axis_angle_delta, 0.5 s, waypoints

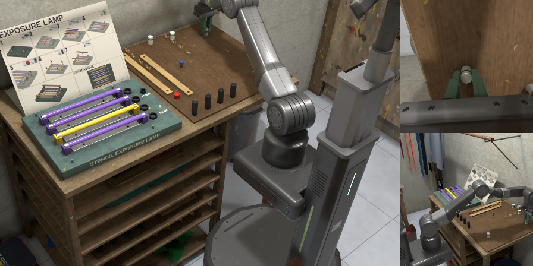R 762 -227 40, 0 0 -100, 0 100 0, 20. Base. Camera -714 1057 1135, 57 -50 -65, -62 -78 5

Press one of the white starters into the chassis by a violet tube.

position: -1.9 4.9 2.0; rotation: -0.11 -0.22 0.97 0.5; gripper: 0.0
base: 0.0 0.0 0.0
